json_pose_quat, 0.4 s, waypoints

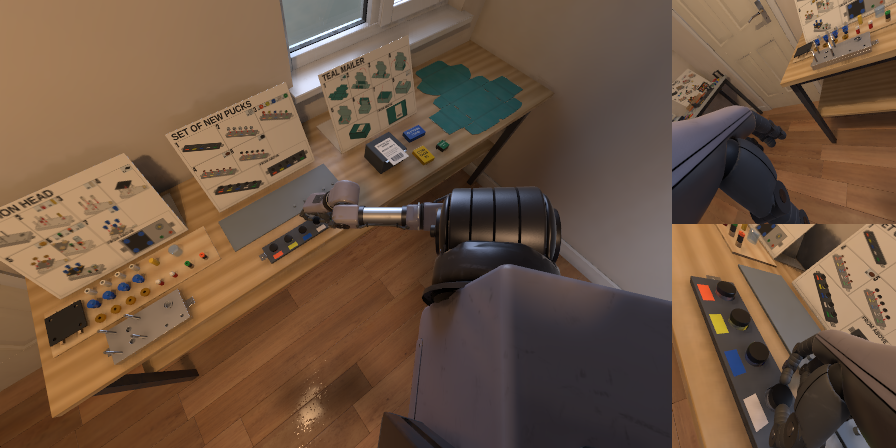R 353 -466 20, -2 0 -100, 99 -11 -2, 12, tips 14 26 108, 22 63 110, 5 43 69, -11 40 61, -27 38 56. L 320 309 187, 0 0 -100, -100 0 0, 96, tips 15 12 123, 26 -105 124, 5 -106 125, -16 -106 122, -40 -102 103. Base. Camera 176 -61 865, 11 -43 -89, -97 -25 0
{"right": {"position": [0.353, -0.466, 0.020], "rotation": [0.010, -0.744, -0.668, 0.008], "gripper": 0.012, "thumb": [0.014, 0.026, 0.108], "index": [0.022, 0.063, 0.110], "middle": [0.005, 0.043, 0.069], "ring": [-0.011, 0.040, 0.061], "little": [-0.027, 0.038, 0.056]}, "left": {"position": [0.320, 0.309, 0.187], "rotation": [0.000, -0.707, 0.707, 0.000], "gripper": 0.096, "thumb": [0.015, 0.012, 0.123], "index": [0.026, -0.105, 0.124], "middle": [0.005, -0.106, 0.125], "ring": [-0.016, -0.106, 0.122], "little": [-0.040, -0.102, 0.103]}, "base": [0.000, 0.000, 0.000]}

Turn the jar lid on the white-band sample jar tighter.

{"right": {"position": [0.347, -0.463, 0.012], "rotation": [0.009, -0.960, -0.279, 0.001], "gripper": 0.000, "thumb": [0.018, 0.048, 0.099], "index": [0.021, 0.044, 0.098], "middle": [0.005, 0.043, 0.064], "ring": [-0.011, 0.041, 0.057], "little": [-0.027, 0.039, 0.053]}, "left": {"position": [0.320, 0.310, 0.187]}}
